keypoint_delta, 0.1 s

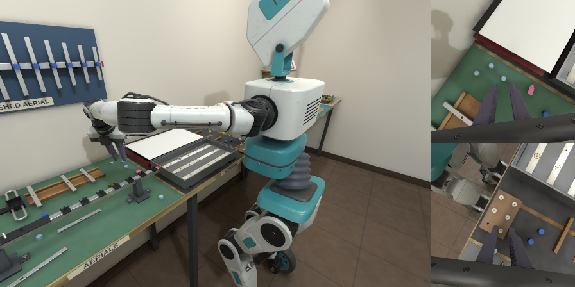R 182 439 1064, -8 98 -20, -94 0 34, 24. L -400 434 760, -1 93 38, 100 0 1, 26. Base. Camera 1306, 1 42 91, 100 -3 0

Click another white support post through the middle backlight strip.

R504507503503500501503501500 L500500500500501500500501500 B500500500
